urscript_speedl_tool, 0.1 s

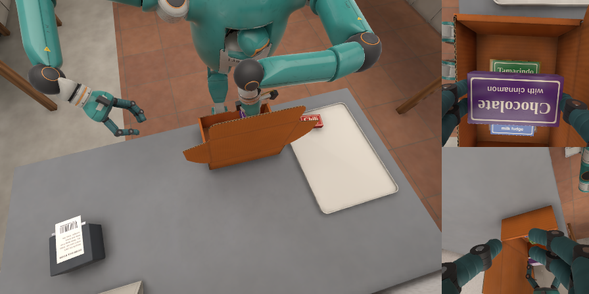R -270 563 324, 65 75 -11, 16 1 99, 29, tips 0 -24 145, 12 23 146, -12 23 147. L 95 613 363, 14 99 4, 23 1 -97, 93, tips 0 55 146, 12 -56 147, -12 -56 147. Base. Camera 753, -1 92 40, 100 1 0

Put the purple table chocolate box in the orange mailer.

speedl(in_tool([0.000, 0.000, 0.000, 0.00, 0.00, 0.00]), a=5) # right
rq_move(194) # right
set_thumb([0.000, 0.000, 0.000]) # right
set_index([0.000, 0.000, 0.000]) # right
set_middle([0.000, 0.000, 0.000]) # right
speedl(in_tool([-0.227, -0.001, -0.057, 0.00, 0.00, 0.00]), a=5) # left
rq_move(96) # left
set_thumb([0.000, 0.000, 0.000]) # left
set_index([0.000, 0.000, 0.000]) # left
set_middle([0.000, 0.000, 0.000]) # left
set_base([0.000, 0.000, 0.00])
